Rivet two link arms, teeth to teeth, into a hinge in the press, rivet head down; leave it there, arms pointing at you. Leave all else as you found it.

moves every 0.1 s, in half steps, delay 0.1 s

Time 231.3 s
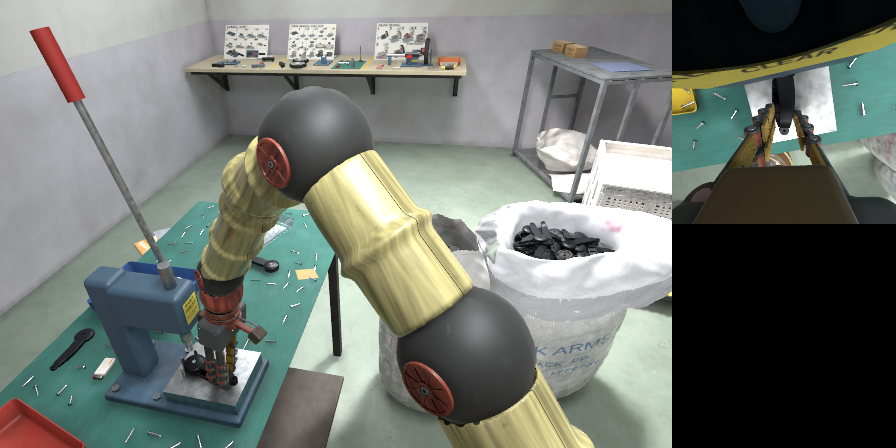C532 R435681401484599504539502592031e496536346

hold
hold
R502496500500500500506
hold
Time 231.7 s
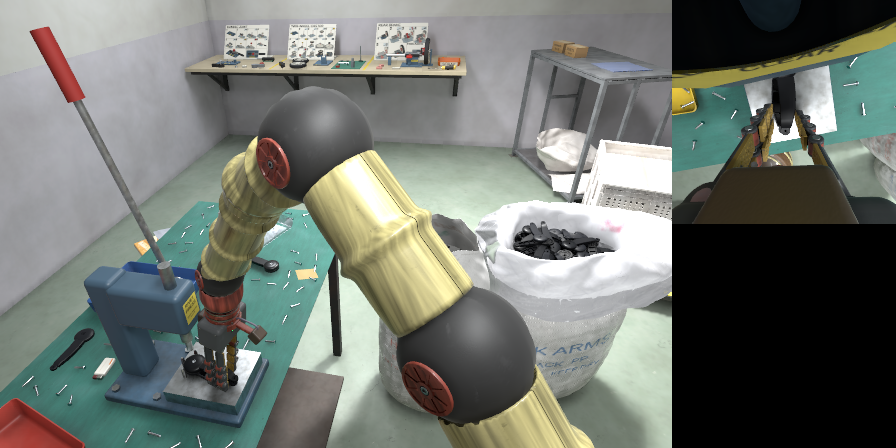C532 R435681401484599504539502592036e496536346

hold
R500496498
R502492498502500500504
R502486498
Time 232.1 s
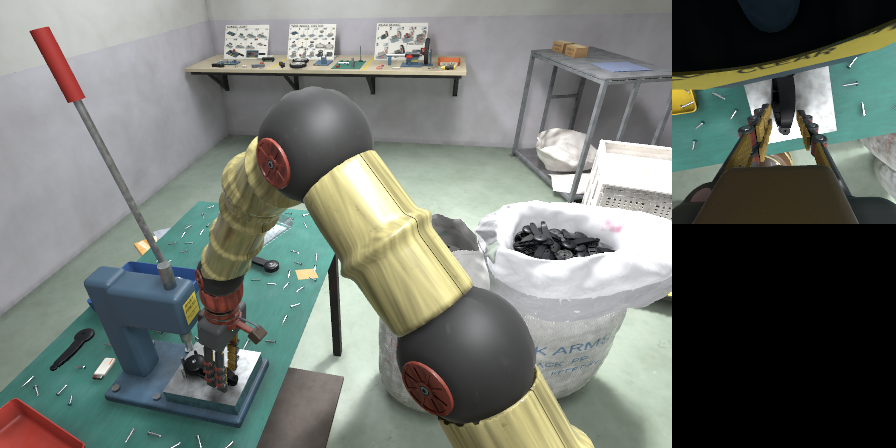C532 R435681401484599504539502592042e496536346

R506476496500500500500
R512466495
R526454494500498500500
R544442493500494500500
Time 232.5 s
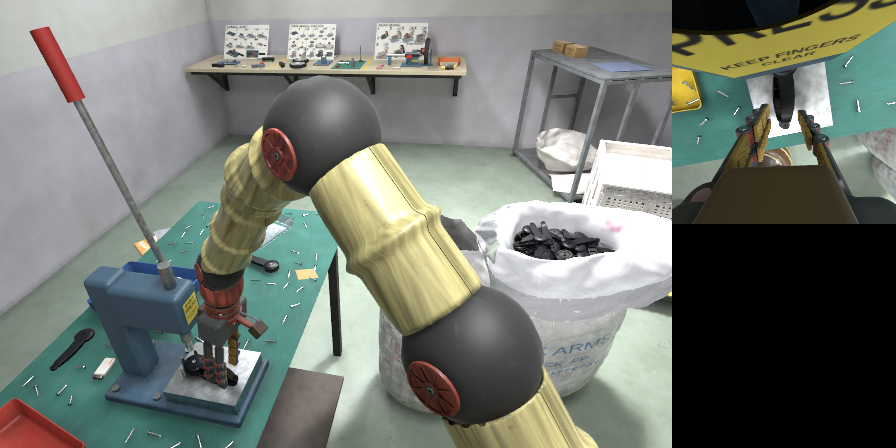C532 R436676400484599505538502592045e498534344

R561436489500490500500
R575432488500488500500
R581434488500488498500
R577438488498490498500
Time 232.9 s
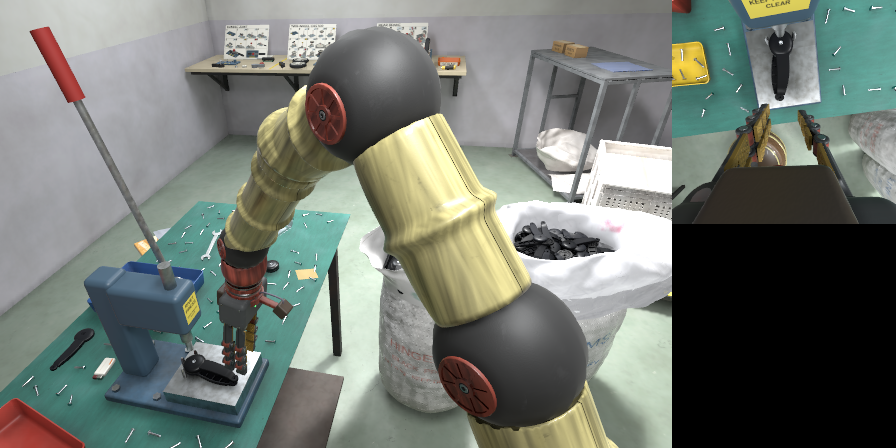C532 R450663398483598504531501595045e509524338

R563450489498490498500
R544466493
R524480496500496498500
hold
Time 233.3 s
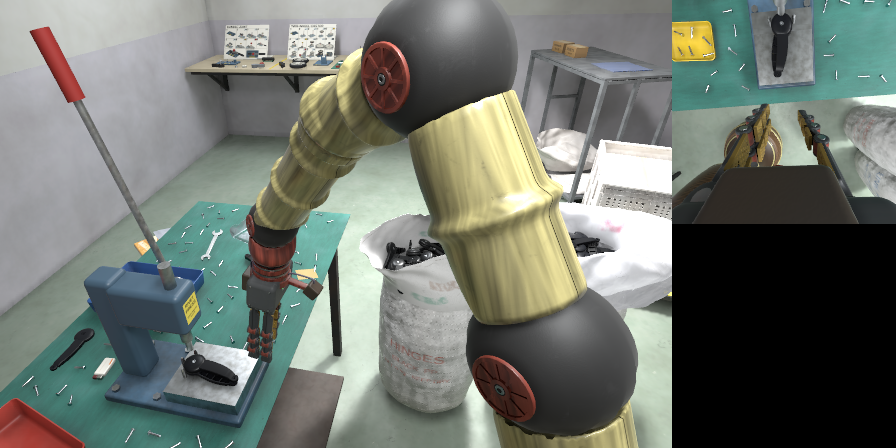C532 R462654397483598503526502597045e520516332

hold
R502498498
hold
hold
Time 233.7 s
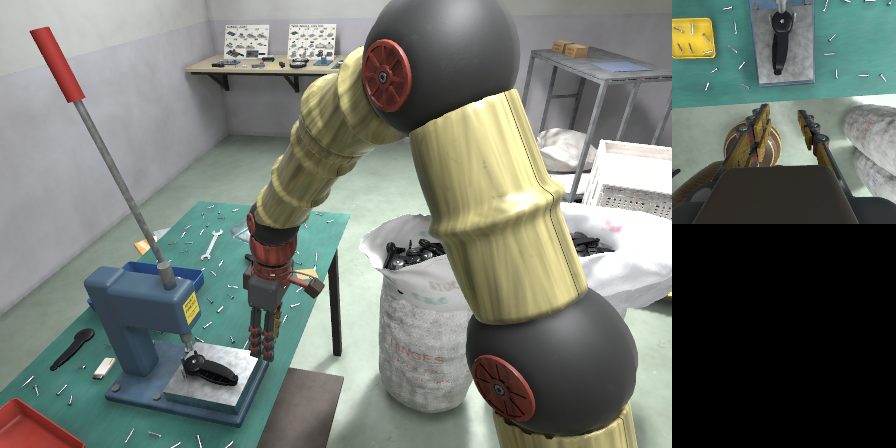C532 R462654396484599503525502597045e521516332

hold
hold
hold
hold
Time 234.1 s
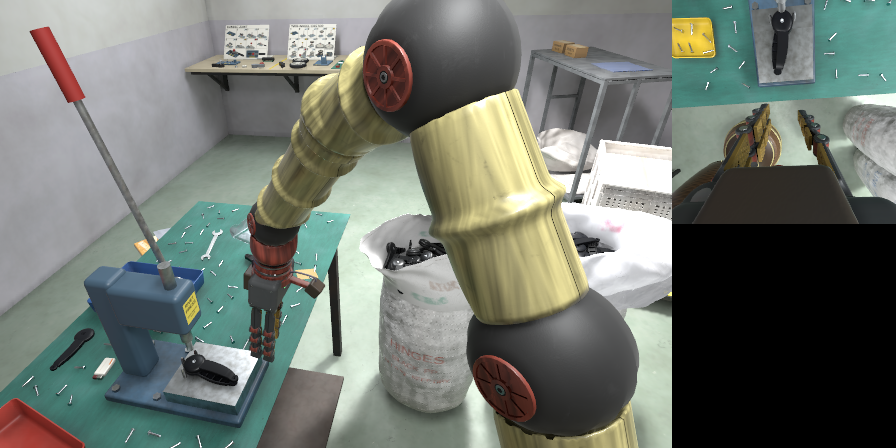C532 R462654396484599503525502597045e521516332

hold
hold
hold
hold
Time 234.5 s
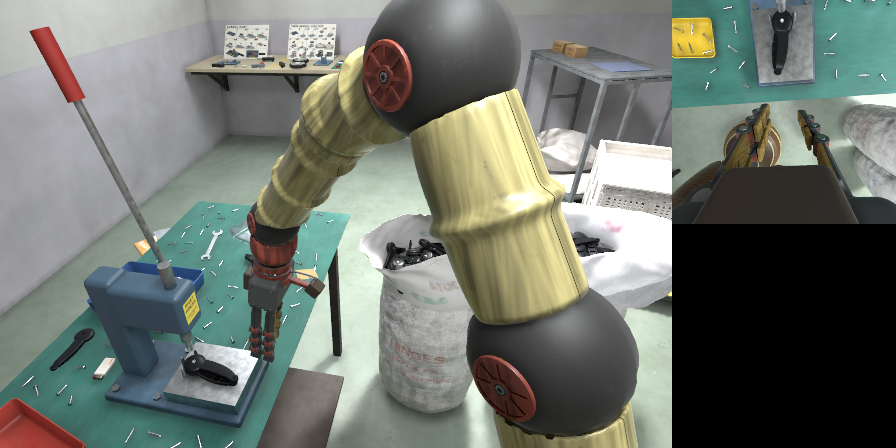C532 R462654396484599503525502597045e521516332

done
